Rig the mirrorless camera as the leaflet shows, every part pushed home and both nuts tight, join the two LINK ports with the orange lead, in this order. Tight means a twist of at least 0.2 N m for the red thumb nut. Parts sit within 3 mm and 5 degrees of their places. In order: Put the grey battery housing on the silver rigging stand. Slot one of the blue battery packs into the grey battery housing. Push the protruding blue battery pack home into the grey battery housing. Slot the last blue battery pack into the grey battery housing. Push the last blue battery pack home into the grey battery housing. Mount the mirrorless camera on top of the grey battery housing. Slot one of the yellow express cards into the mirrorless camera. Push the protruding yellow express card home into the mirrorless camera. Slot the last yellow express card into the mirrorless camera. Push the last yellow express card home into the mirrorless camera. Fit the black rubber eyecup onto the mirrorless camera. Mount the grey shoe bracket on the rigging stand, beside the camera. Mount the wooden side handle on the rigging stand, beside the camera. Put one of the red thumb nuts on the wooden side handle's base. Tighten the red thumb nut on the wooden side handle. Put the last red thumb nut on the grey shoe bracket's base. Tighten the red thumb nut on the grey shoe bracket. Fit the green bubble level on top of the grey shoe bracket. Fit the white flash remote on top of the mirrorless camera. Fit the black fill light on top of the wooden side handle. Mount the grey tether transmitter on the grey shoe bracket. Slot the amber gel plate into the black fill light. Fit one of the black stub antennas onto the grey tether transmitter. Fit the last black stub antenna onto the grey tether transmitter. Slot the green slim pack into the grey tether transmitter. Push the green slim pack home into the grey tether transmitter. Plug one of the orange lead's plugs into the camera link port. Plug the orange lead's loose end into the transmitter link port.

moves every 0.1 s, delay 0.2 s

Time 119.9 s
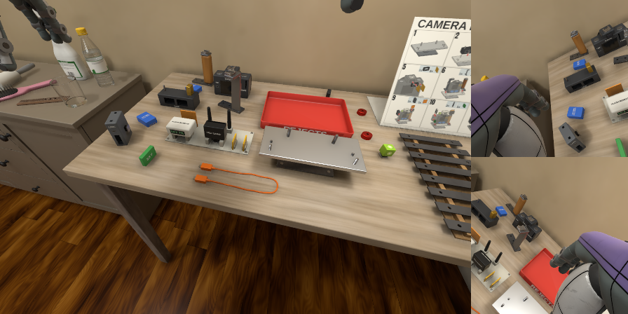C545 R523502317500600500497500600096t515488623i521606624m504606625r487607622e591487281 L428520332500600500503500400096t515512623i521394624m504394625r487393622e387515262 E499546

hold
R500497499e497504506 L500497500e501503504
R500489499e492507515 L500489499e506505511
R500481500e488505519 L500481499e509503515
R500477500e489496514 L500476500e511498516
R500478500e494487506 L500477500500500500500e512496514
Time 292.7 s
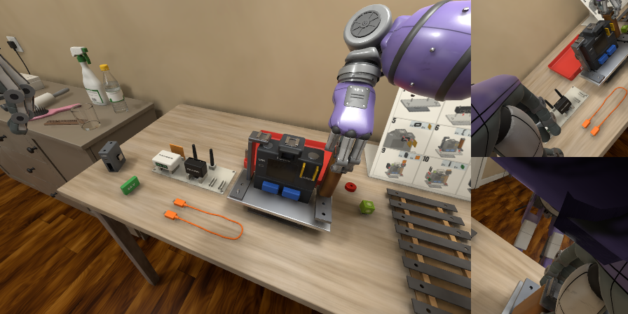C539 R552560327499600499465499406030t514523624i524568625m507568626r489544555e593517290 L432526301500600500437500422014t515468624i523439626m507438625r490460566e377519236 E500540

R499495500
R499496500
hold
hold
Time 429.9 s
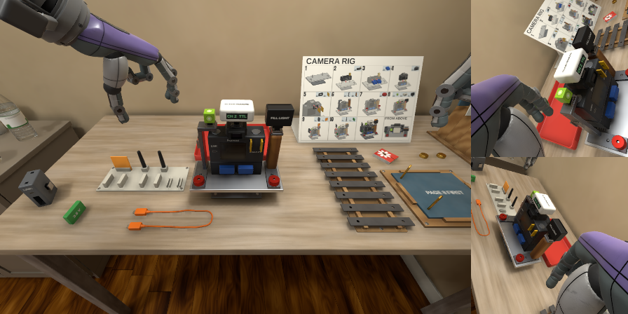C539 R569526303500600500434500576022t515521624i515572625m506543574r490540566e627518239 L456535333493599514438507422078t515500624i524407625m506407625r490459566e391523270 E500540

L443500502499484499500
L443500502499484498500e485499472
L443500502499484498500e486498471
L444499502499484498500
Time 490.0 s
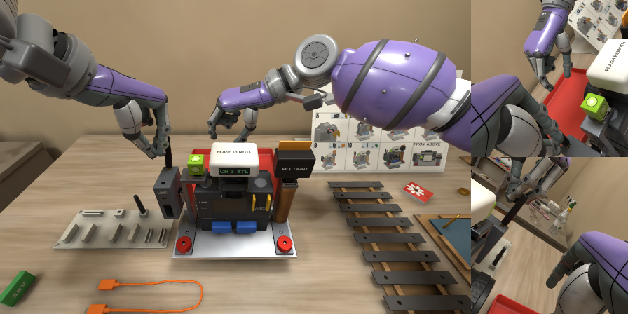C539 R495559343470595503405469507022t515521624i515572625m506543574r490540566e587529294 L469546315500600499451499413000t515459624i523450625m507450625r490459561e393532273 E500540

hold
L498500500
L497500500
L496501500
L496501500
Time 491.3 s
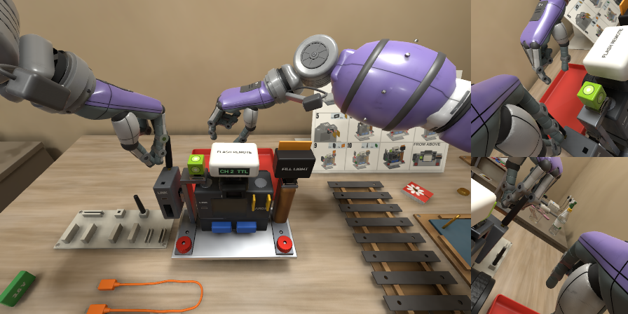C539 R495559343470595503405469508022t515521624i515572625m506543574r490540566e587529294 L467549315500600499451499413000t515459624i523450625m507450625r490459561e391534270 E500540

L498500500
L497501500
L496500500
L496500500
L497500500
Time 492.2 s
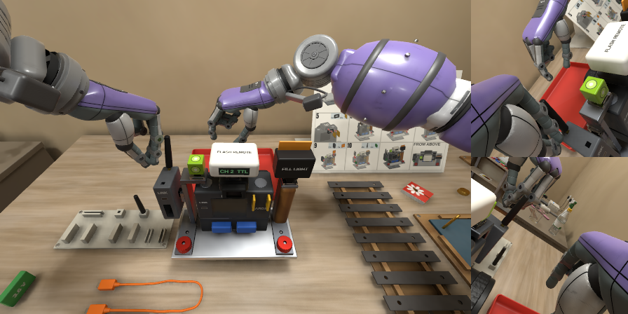C539 R495559343470595503405469508022t515521624i515572625m506543574r490540566e587529294 L465550315500600499451499413000t515459624i523450625m507450625r490459561e390535268 E500540

L500506499
L501505499
L501503500
hold
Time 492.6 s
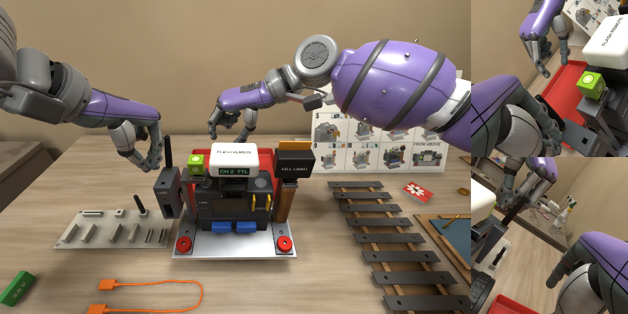C539 R495559343470595503405469508022t515521624i515572625m506543574r490540566e587529294 L465552314500600499451499413000t515459624i523450625m507450625r490459561e389535267 E500540

hold
hold
L498500500
L497500500
L496500499
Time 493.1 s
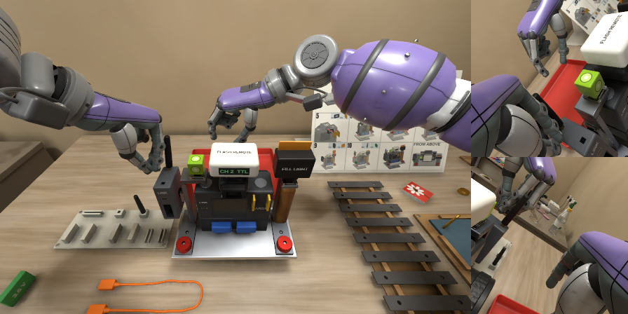C539 R495559343470595503405469508022t515521624i515572625m506543574r490540566e587529294 L465553314500600499451499413000t515459624i523450625m507450625r490459561e389536267 E500540

L496500499
L496500499
L497501500
L498503500
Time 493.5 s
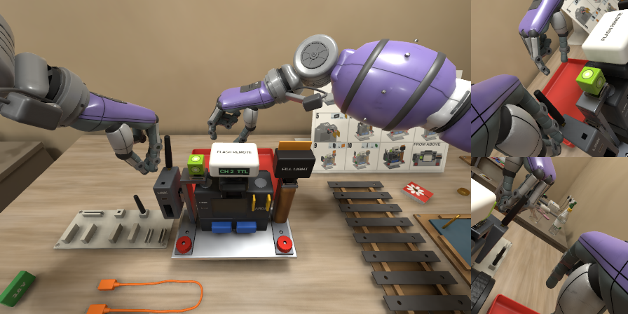C539 R495559343470595503405469508022t515521624i515572625m506543574r490540566e587529294 L463553314500600499451499413000t515459624i523450625m507450625r490459561e388536265 E500540

L499505499
L500506499
L501506499
L501506500
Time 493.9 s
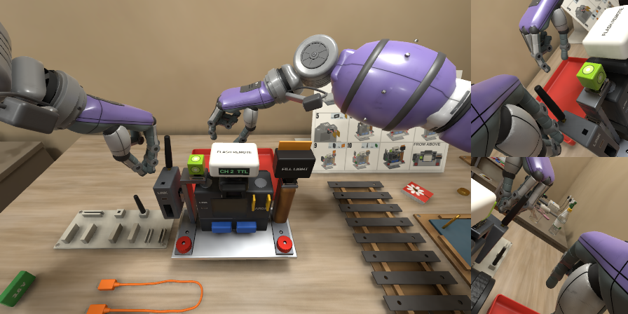C539 R495559343470595503405469508022t515521624i515572625m506543574r490540566e587529294 L463554314500600499451499413000t515459624i523450625m507450625r490459561e388536264 E500540

L500506500
L500506499
L500505499
L500503499
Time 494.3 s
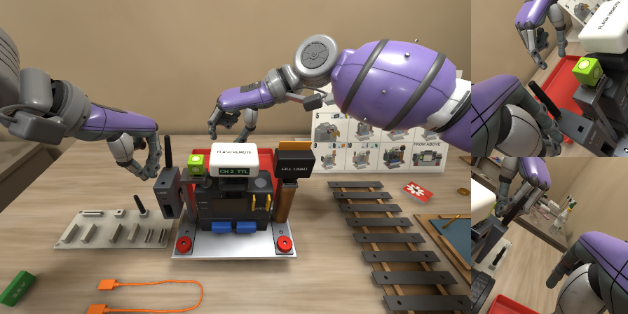C539 R495559343470595503405469508022t515521624i515572625m506543574r490540566e587529294 L463557314500600499451499413000t515459624i523450625m507450625r490459561e387537263 E500540

hold
hold
hold
Lt500498499i500499500m500499500
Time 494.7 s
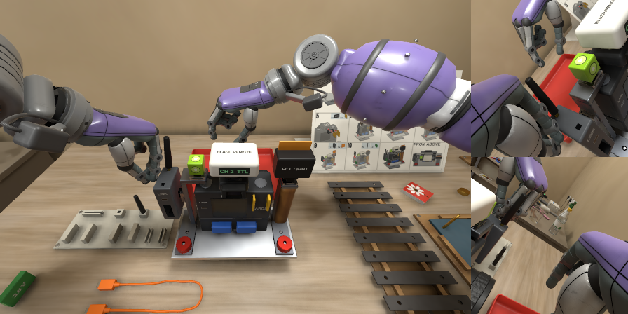C539 R495559343470595503405469508022t515521624i515572625m506543574r490540566e587529294 L463558313500600499451499413000t515459624i523450625m507450625r490459561e387537263 E500540

L501500501t500506500i501491501m500491501r500500502
Lt500515501i501483501m501482501r500501505
Lt500518501i501483501m500481500r500501505
Li501480500
Li501481501
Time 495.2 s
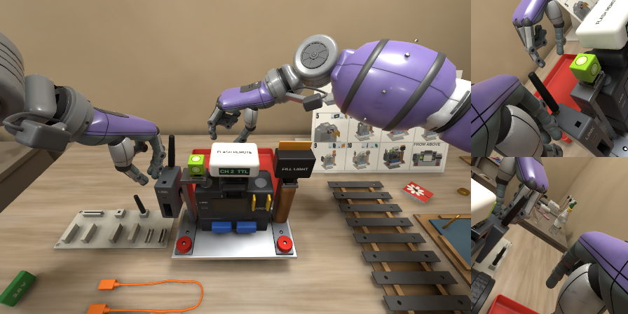C539 R495559343470595503405469507022t515521624i515572625m506543574r490540566e588529294 L463558313500600499451499413018t515471625i523442624m507434626r490460565e387537263 E500540

Li501481501
Li501482501
L503501500i502482501
Li503483502
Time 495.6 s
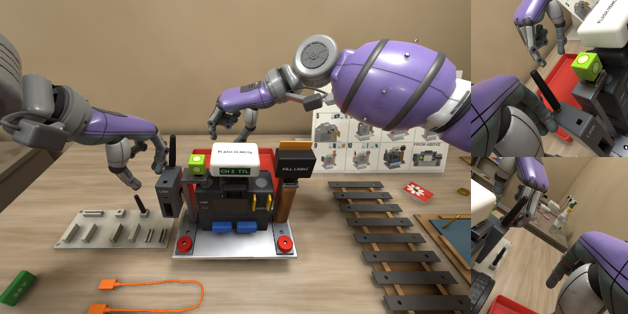C539 R495559343470595503405470507022t515521624i515572625m506543574r490540566e588529294 L462558314500600499451499413032t515477625i522433623m507429625r490460566e387537263 E500540

Li503484502
Li503484503
hold
Li504485502
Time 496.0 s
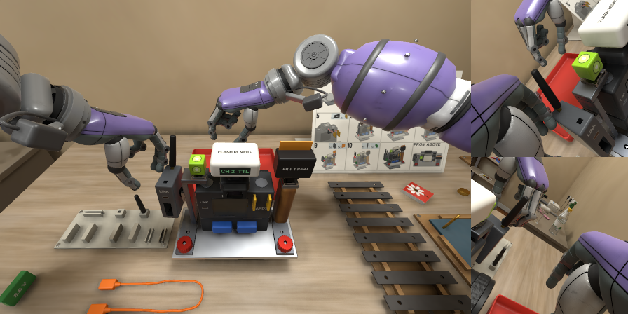C539 R495559343470595503405470507022t515521624i515572625m506543574r490540566e588529294 L462557313500600499452499412034t515478625i522429624m507429625r490460566e387537263 E500540

L504501500499501500500i504485502
L502501500i505485502
L499499499i505486502
L497493499i506487501
L496485499i505490500
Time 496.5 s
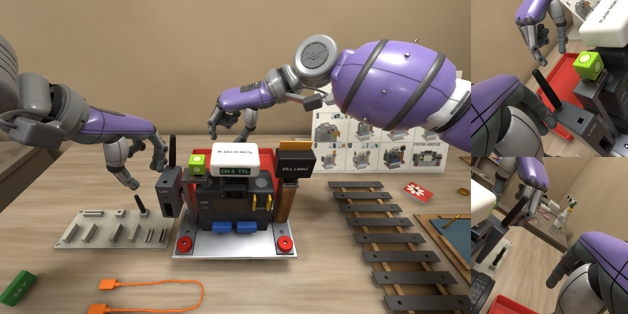C539 R495559343470595503405470507022t515521624i515572625m506543574r490540566e588529294 L461557313500600499452499412035t515478625i523426626m507429625r490460566e387537262 E500540

L498475500i503493500
L499469500i501500500
L500466500i497510499
L501467500i496511499
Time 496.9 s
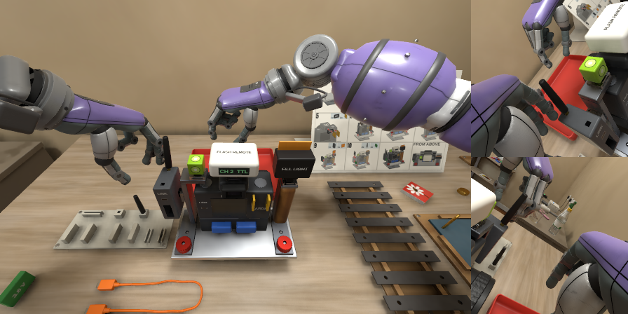C539 R495559343470595503405469508022t515521624i515572625m506543574r490540566e587529294 L460550313500600499451499413040t515478625i528416627m507429625r490460566e387534264 E500540

L506471502i497509499
L511478504e512487517
L518487507
L523495509
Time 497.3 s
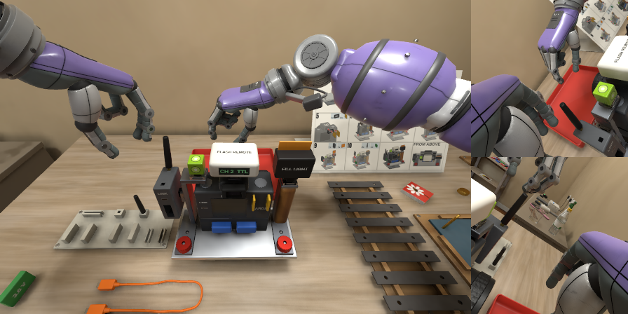C539 R495559343470595503405469507022t515521624i515572625m506543574r490540566e587529294 L461537313500600499451499413035t515478625i524428626m507429625r490460566e391529270 E500540

L526500511
L524500510
L519499508
L513499505
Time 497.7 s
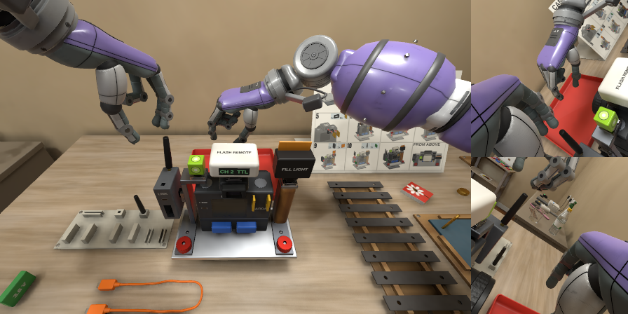C539 R495559343470595502405469508022t515521624i515572625m506543574r490540566e587529294 L471535317500600498451498413034t515478625i524428626m507429625r490460566e399527279 E500540

L507500503
hold
hold
hold
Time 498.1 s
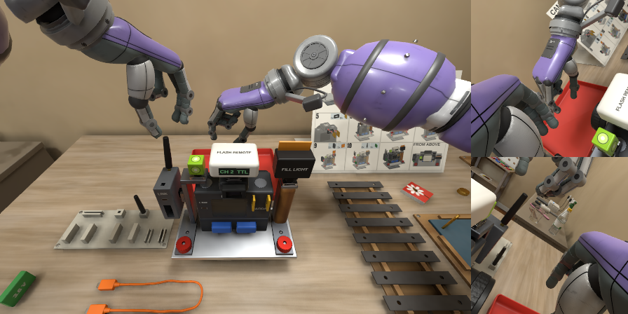C539 R495559343470595503405469508022t515521624i515572625m506543574r490540566e587529294 L475535319500600498451498413034t515478625i524428626m507429625r490460566e402526282 E500540

L496502499t500495500i500505500m500505500
L493505498t501494499i499503500m499502500
L491509498t500498500i500502500
L492513499t500497499i500502499m500501499
L495515500t500490498i500506499m500505499r500500498
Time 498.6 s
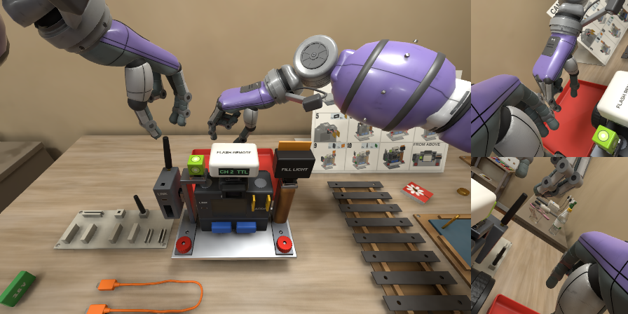C539 R495559343470595503405469508022t515521624i515572625m506543574r490540566e587529294 L474536319500600499451499413027t515473624i524432626m506432625r490460566e400528280 E500540

L498516500t500498500i500501500m500501500r500500501
L500513500t501493498i499504499m500503499r500500499
L500509500t500505501i500498501m500499501r500500501
L500505500
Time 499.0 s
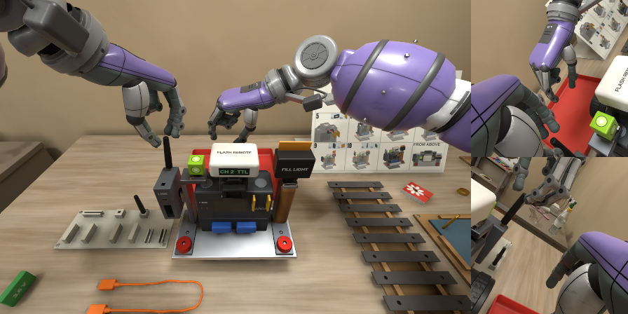C539 R495559343470595503405469508022t515521624i515572625m506543574r490540566e587529294 L472542319500600498451499413019t515468624i524435625m506434625r490460566e397531278 E500540

hold
hold
hold
Lt500495500i500507500m500505500
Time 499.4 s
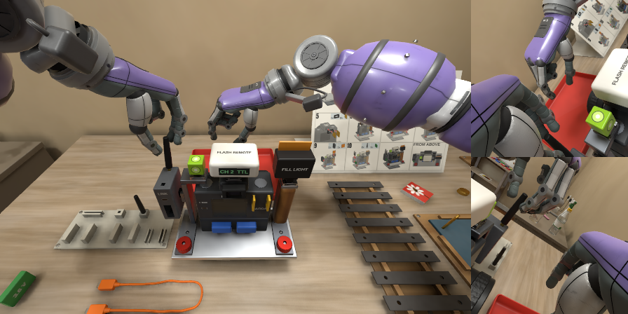C539 R495559343470595503405469508022t515521624i515572625m506543574r490540566e587529294 L472544319500600499451499413024t515472624i524434626m506433625r490460566e397532277 E500540

hold
Lt500495500i500507499m500505500
Lt500496500i500507499m500505500
Lt500496500i500506500m500505500
Lt500496500i500505500m500505500
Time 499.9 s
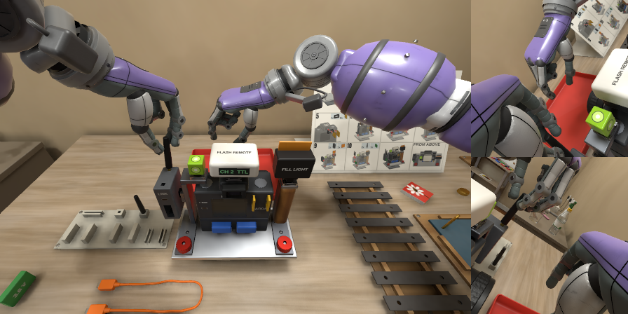C539 R495559343470595503405469508022t515521624i515572625m506543574r490540566e587529294 L472544319500600499451499413011t515467624i524442625m506439625r490460566e397532277 E500540

Lt500496500i500505500m500505500
Lt500496500i500505500m500505500
Lt500501500i500501500m500503500
Lt500493498i499504498m500503498r500500499
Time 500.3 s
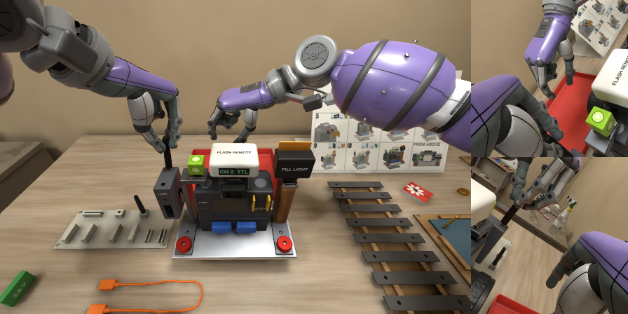C539 R495559343470595503405469508022t515521624i515572625m506543574r490540566e587529294 L472544319500600499451499413003t515463625i524447626m506445626r490460566e397532277 E500540

Lt501485494i498507496m500506495r500500497
Lt502481493m499507496
Lt502485495i499503498m499506497r500500497
Lm499509497r500500497
